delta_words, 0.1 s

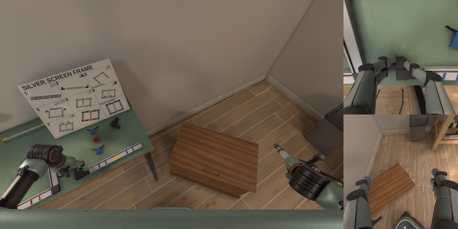R 485 648 213, 46 73 50, 63 13 -77, 126, tips 0 -75 146, 12 74 147, -12 74 147. L -452 782 211, -4 100 4, 90 2 43, 15, tips 0 15 145, 12 -17 146, -12 -17 146. Base. Head 0 56. Camera 801, 0 83 56, 100 0 0

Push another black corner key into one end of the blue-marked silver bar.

R right 0t500500500i500500500m500500500 L right 0 close 15t500494498i500505498m500505498 B500500500
